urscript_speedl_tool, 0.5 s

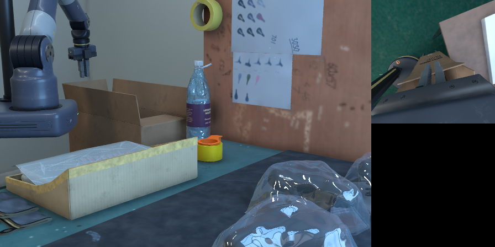R -436 203 2010, 0 99 16, 71 -11 69, 12. Camera 1186, 0 21 98, 100 1 0

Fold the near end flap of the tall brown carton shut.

speedl(in_tool([-0.041, -0.013, 0.100, -0.01, -0.03, -0.01]), a=5)
rq_move(228)
